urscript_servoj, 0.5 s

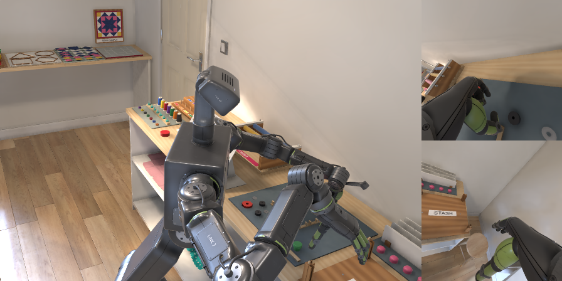R joints 96 69 -62 129 -101 98 -120, 402 -269 1171, 0 0 -100, 100 -8 0, 96, tips 15 -12 123, 21 106 124, 4 106 125, -13 107 122, -28 104 102. L joints 57 43 -66 75 32 -96 108, 549 410 860, 0 1 -100, -16 -99 -1, 21, tips 16 -21 106, 17 -71 107, 6 -44 73, -10 -40 65, -21 -39 59. Torso joints 462. Base. Camera 151 -1126 1857, -8 89 -44, 99 12 6
servoj([1.6737, 1.2091, -1.0892, 2.2579, -1.7635, 1.7043, -2.0864]) # right
rq_move(0) # right
set_thumb([0.015, -0.012, 0.123]) # right
set_index([0.021, 0.106, 0.124]) # right
set_middle([0.004, 0.106, 0.125]) # right
set_ring([-0.013, 0.107, 0.122]) # right
set_little([-0.028, 0.104, 0.102]) # right
servoj([0.9926, 0.7567, -1.1520, 1.3009, 0.5501, -1.6734, 1.8919]) # left
rq_move(198) # left
set_thumb([0.016, -0.021, 0.106]) # left
set_index([0.017, -0.071, 0.107]) # left
set_middle([0.006, -0.044, 0.073]) # left
set_ring([-0.010, -0.040, 0.065]) # left
set_little([-0.021, -0.039, 0.059]) # left
set_torso([0.462])
set_base([0.000, 0.000, 0.0000])

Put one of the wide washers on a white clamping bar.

servoj([1.6794, 1.2065, -1.0859, 2.2554, -1.7579, 1.7105, -2.0869]) # right
servoj([1.0301, 0.5481, -1.2381, 1.1178, 0.5057, -1.4993, 1.7569]) # left
rq_move(205) # left
set_thumb([0.017, -0.023, 0.107]) # left
set_index([0.017, -0.070, 0.108]) # left
set_middle([0.006, -0.044, 0.074]) # left
set_torso([0.460])
set_base([0.000, 0.000, -0.0001])
